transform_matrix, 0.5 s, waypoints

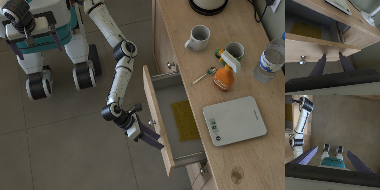R 369 47 721, 0 0 -100, 0 -100 0, 128. L 704 403 382, 43 61 -66, 84 0 54, 54. Camera 1105 272 1882, -38 7 -92, 24 97 -2
right matrix: 1.000 0.001 0.001 0.369 0.001 -1.000 0.002 0.047 0.001 -0.002 -1.000 0.721; gripper: 0.128
left matrix: -0.333 0.839 0.430 0.704 0.791 0.000 0.612 0.403 0.514 0.544 -0.664 0.382; gripper: 0.054

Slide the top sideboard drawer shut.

right matrix: 1.000 0.001 0.001 0.370 0.001 -1.000 0.001 0.048 0.001 -0.001 -1.000 0.723
left matrix: -0.325 0.840 0.434 0.703 0.800 -0.001 0.600 0.527 0.505 0.543 -0.672 0.382
